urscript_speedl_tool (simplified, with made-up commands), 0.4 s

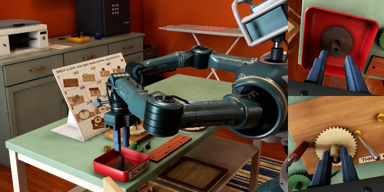R -36 542 1375, 0 100 0, 59 0 81, 17. L -74 516 1108, 0 100 0, 59 0 81, 31. Base. Camera 604, 0 30 95, 100 0 0

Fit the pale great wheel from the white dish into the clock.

right: speedl(in_tool([0.000, 0.000, 0.000, 0.00, 0.00, 0.00]), a=5)
right: rq_move(184)
left: speedl(in_tool([0.000, 0.000, 0.000, 0.00, 0.00, 0.00]), a=5)
left: rq_move(184)
set_base([0.000, 0.000, 0.000])
